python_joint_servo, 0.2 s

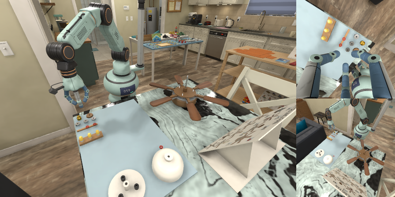R joints 45 30 80 6 65 133, 397 -392 176, 0 0 -100, -100 1 0, 35, tips 0 -25 147, 22 13 146, -22 13 146. Torso joints 282. Base. Camera 1038 -375 574, -70 42 -57, 52 86 0
arm.servo_j([0.784, 0.521, 1.398, 0.107, 1.133, 2.329])
arm.gripper.move(0.035)
arm.move_thumb(0.000, -0.025, 0.147)
arm.move_index(0.022, 0.013, 0.146)
arm.move_middle(-0.022, 0.013, 0.146)
torso.move(0.282)
base.move(0.000, 0.000, 0.000)

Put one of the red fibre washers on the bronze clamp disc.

arm.servo_j([0.773, 0.593, 1.428, 0.112, 1.025, 2.328])
arm.gripper.move(0.034)
arm.move_index(0.022, 0.012, 0.146)
arm.move_middle(-0.021, 0.013, 0.146)
